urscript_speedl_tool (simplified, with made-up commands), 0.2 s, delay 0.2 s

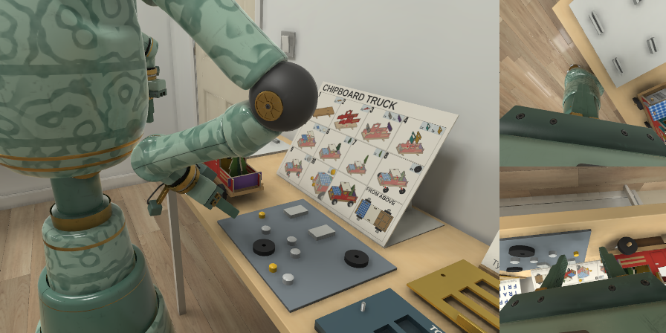R -57 396 712, 54 72 43, -62 1 78, 60. L -310 306 1103, -2 100 1, 94 2 -35, 0. Base. Camera 450, 0 39 92, 100 0 0

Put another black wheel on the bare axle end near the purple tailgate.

right: speedl(in_tool([-0.015, -0.235, -0.004, -0.13, -0.04, -0.14]), a=5)
right: rq_move(115)
left: speedl(in_tool([0.000, 0.000, 0.000, 0.00, 0.00, 0.00]), a=5)
left: rq_move(254)
set_base([0.000, 0.000, 0.00])
